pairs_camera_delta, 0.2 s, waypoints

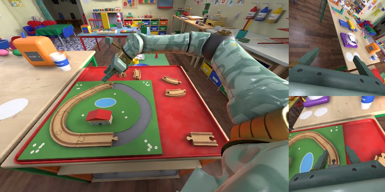R -189 -101 470, -76 54 36, -16 -69 70, 56. L -467 207 -151, -74 4 67, 33 -85 41, 110. Base. Head -40 45. Camera 1066, 0 -71 -70

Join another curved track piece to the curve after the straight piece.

R: position x=+8 y=-15 z=+8 rotation rx=+0.0 ry=+6.1 rz=+6.7 | L: position x=+0 y=+0 z=+0 | base forward=+0 left=+0 turn_left=+0.0
